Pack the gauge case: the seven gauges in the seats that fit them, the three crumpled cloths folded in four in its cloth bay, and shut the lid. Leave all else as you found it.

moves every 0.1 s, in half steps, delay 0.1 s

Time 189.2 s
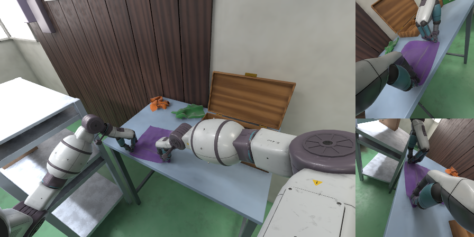C538 R475677385500600500431500573000t521559651i530569654m506559653e566576293 L423678406500600500411500455000t519446653i530438654m507439654e340672314

R500482500500510500500 L500482502
R500462502500516500500 L501462504500502500500
R500448502500520500500 L503448504
R502444502502520500500 L503444506500500498500
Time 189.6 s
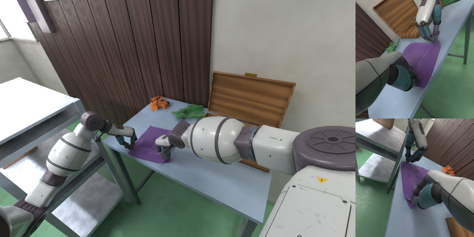C538 R475671386500600500439500579000t521559651i530569655m506559653e567571292 L423671407500600500410500456000t519446653i530438655m507439654e340670318

R504446501504518499500 L505444509501500496500
R506446503506518501500t503518491i499484493m500497497e510472484 L506446511503500495500e512490525
R507444505506516501500t502513493i499488495m499499498e510474484 L508446513503498495500t502502501i500498500m499497501e515490524
R505444505506516501500t501509495i500491496m499500499e510480486 L510446513503498495500t502503500i500497500m499496501e514488526
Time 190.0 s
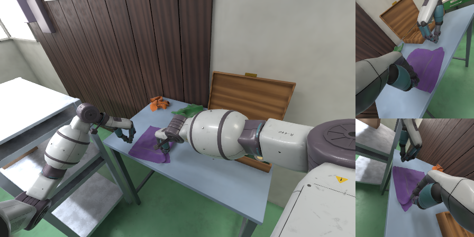C538 R476659386500600504449496586000t521558651i531569654m506560652e570566289 L424660409503600502411504455000t519446653i530437655m506439654e342667324

R506448503506518501500t501506496i500493497m499501500e510484486 L510446511503500495500m499496501e510486529
R506448503506518501500t500499500i500498500m499503502e508484487 L508446511503500495500t502497498i500502499m499499500e510486529
R505444505506516501500t499494501i500501501m499505503 L508444511503500495500t502491497i500507498m500502499e512484531
R505446503506516501500 L508446513503500495500t501497499i500503499m500501499
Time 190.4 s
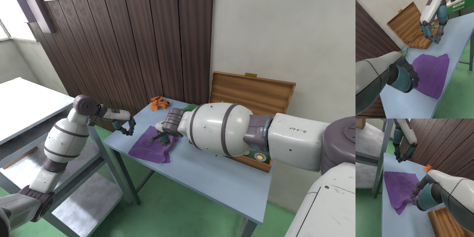C538 R477648387499600508461492592000t521556651i531570655m504562654e572562286 L426648411506600505411508455000t520447652i531435655m505436654e344664330

R506446503506518499500m500503501 L508446513503500495500t501499500i500501500
R506446503504518499500t500504499i499496499m501499499 L508446513503498495500
R505444505506516501500t502518493i499488495m501494496 L508444511503498494500
R505448505506516501500t504530487i498480491m501490495 L508446511503500494500i500502499
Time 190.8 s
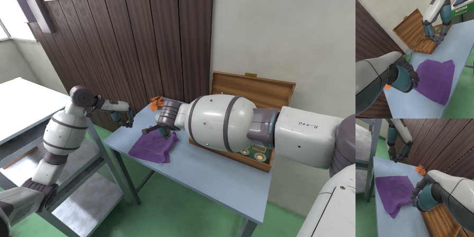C538 R478636388500599513472488595000t520555651i531567654m505564654e573558284 L428637414510599507412512455000t519448652i531435655m505436654e346660336

R505448503506516501500t504526488i499483492m501491495 L508446513503500495500e516482530
R505446503506518499500t503517493i499489495m501495498 L510446513503500495500m501501500e519482532
R507446505506518499500t502508496i498493497m501498499 L510446513503500495500e518482530
R505446503506518501500t500500499i498499499m501500500 L508446511503500495500
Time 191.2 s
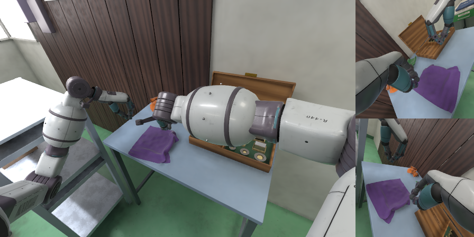C538 R479625389501599517485483597000t520560649i533567654m504562653e573554283 L430626417513599510412516455000t520448652i531435655m506436654e350656342

R505444503506516501500t499493501i499502501m501502501 L508444513503498494500t501498499
R505446503506516501500t499493501i499503501m500502501 L508446511503498494500
R505446505506516499500m500502501e490468501 L508446511503500495500
R505458503504514499500t499496501i500501500e490470501 L506456511503500495500
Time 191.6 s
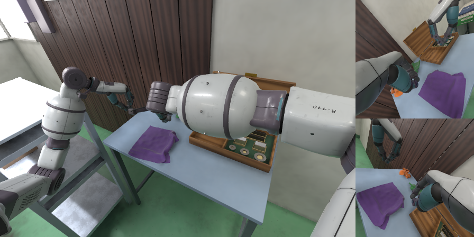C538 R480615390502598521495479598000t520554650i532570655m505563654e572551283 L432615419517598512413520455000t520448652i531435655m506436654e352653347

R503468504502510500500t500504499i500496499m500499500 L503468510
R500484502t502517493i499487495m501494497 L503484504
R500494500500502500500t503528487i498480491m501490495
Rt503524488i498483492m501491495
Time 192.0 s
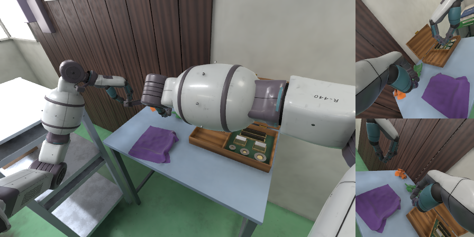C538 R481609391503598522501478598000t520557649i532567654m505563654e571546283 L433610420518598513413522455000t520448652i531435655m506436654e353649351

Rt502515493i498489495m501495497 L500500500
Rt501506497i498494498m501498499
Rt500499500i499499500m501500501
Rt499493502i500503501m500502501
Rt499492502i500503501m500502501
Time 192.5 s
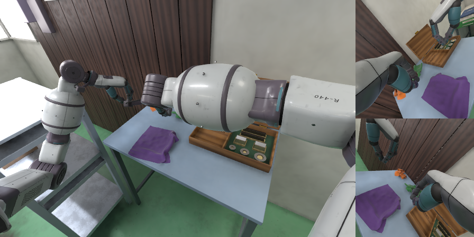C538 R481609391503598522501478598000t520557649i532568654m505562654e571546283 L433610420518597513413522455000t520448652i531435655m506436654e353649351

hold
Ri499500500
Rt501511496i499492497m501497498
Rt503525490i499483493m501492495
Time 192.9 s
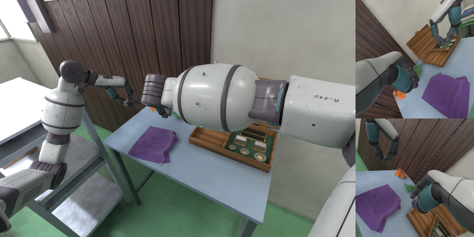C538 R481609391503598522501478598000t519551650i531570655m505564655e571546283 L433610420518597513413522455000t520448652i531435655m506436654e353649351

Rt500489502i500501501m500501500
Rt499489503i499500502m500502501
Rt499490503
Rt500496502
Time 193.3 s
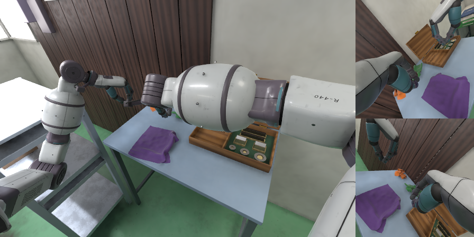C538 R481609391503598522501478598000t519547651i531567655m505564654e571546283 L433610420518598513413522455000t520448652i531435655m506436654e353649351

Rt501499501i500498500
Rt501501500i500499499
Rt501502500i500499499m501500500
Rt501503500
R500502500 L500502500500498500500i500501500
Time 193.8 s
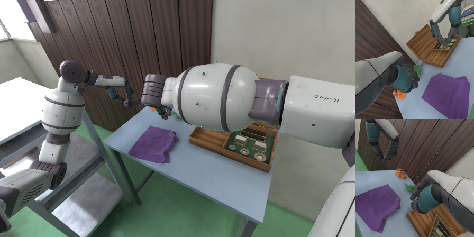C538 R481609391503598522501478598000t520546652i531565655m505565655e571546283 L433610420518598513413522455000t520448652i531435655m506436654e353649351

R498516500500504500500t501502501i499500500 L497516496498494500500t501504500i500495500m500496500
R498532500496506501500t501502501 L495532493496488503500t501515501i500485502m499487501
R496554501494510503500t501504501i499499500 L492552487495480505500t501522501i500479502m500482501e491532467
R496566501492514503500t502510496i500492497m500496498 L492566485493472505500i499483500m500485500
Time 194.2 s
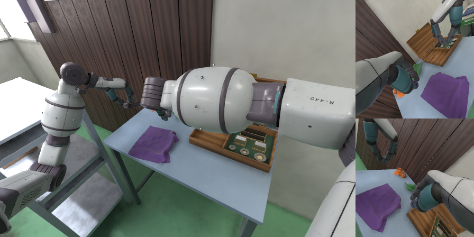C538 R481613391504598521503479598000t520548653i530565655m506565655e570548284 L432613420517598512415521451002t520453652i531430655m506431654e352651349

R494576501490516503500t503521492i499485494m501493496 L491574481493470505500m500490499
R494576501490514503500t503518493i499487495m501494497 L491574481493470505500
R494576499492514501500t502518493i499487495 L489574481493470505500i500500499
R494576499492514501500t502510496i500492497m500498499 L490576483493470505500t501500500i500501499e495538452
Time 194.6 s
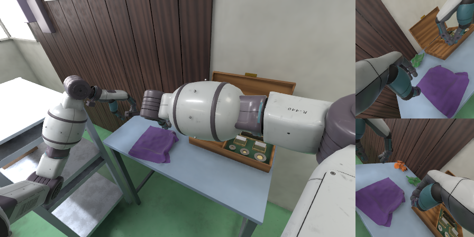C538 R480629391503599514515486598000t520552652i529564655m506562653e567557291 L430629415511599510428514432036t521470653i530413655m506415654e349661337

R494574499492516501500t501502499i501497499m499501501 L490574483493470505500e500536454
R496576501490516503500t500499500i501499500m499502501 L491576481491470507500
R494574501490514503500t500500499i501500500e481536523 L491574481491470507500
R496576501490514503500m500501500e479536523 L491576481493470507500
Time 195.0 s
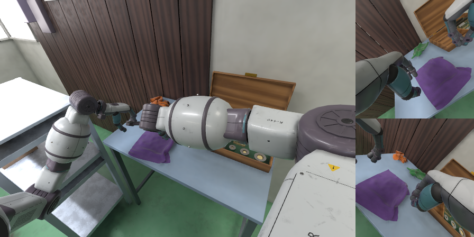C538 R478643390502600508524492597000t520551652i530564655m506563654e564564295 L427643412506600506442508419035t522470653i530415654m506415654e349667330

R496576499492514501500i500499499 L490574483493470505500
R496576499492514501500 L490576483493472505500
R496576499494510501500t501505499i499496499m500499500 L494576489495478505500
R498574500496506501500t501502500i499499500 L497576492497486505500
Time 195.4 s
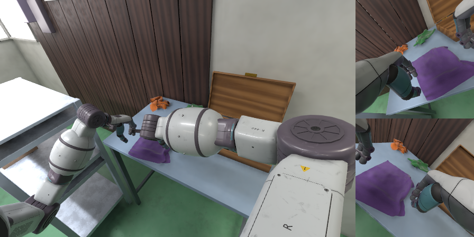C538 R477660390501600501535499594000t520550652i531565654m506563654e559575300 L425660408501600501462501407035t522470653i530415654m506415654e349674318

R500560500 L497562496
R500542500 L500546498
R500524498 L500524500
Ri500498499
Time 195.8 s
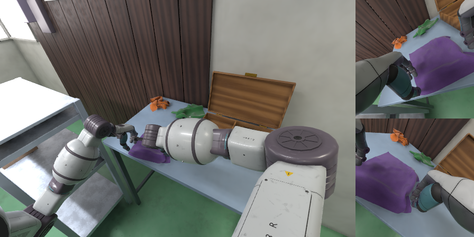C538 R477672390501600499536500593000t520550652i530565655m506563654e558581301 L425672407500600499466499406035t522470653i530414654m506415654e349677312

hold
hold
R498504500 L502504500
R498508500500500498500 L502508500
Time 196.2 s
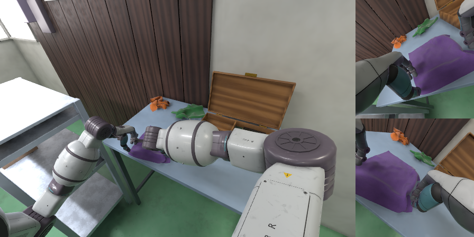C538 R477672390501600500536500593000t520550652i530564654m506563654e558581301 L425672407500600500466500406035t522470653i530414654m506415654e348676312

R498514500497500494500 L504514499
R496518501497502492500 L504518501502498500500
R496516501497502492500 L504518501
R498512500499500494500 L504512499
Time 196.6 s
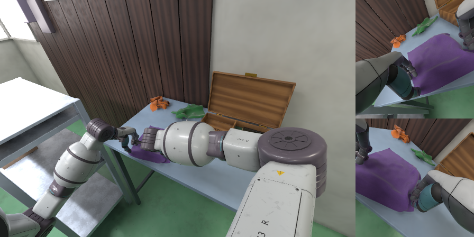C538 R477676390505600498537500593000t520550652i530564654m506563654e555582303 L426676407500600500467500406035t522470653i530414654m506415654e349678310

R500506500 L502504500
hold
R500500500
hold
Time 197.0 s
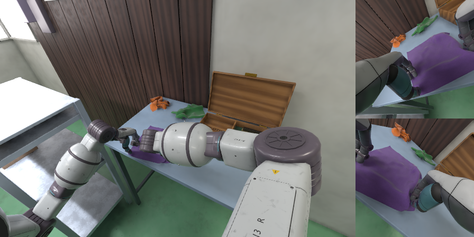C538 R477676390506600498537500593000t520550652i530564654m506563654e554582304 L426676407500600501467500406035t522470653i530414654m506415654e349678310

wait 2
L500502500
R500504500 L500504500
R500506500 L500506500
R500506500 L500506500
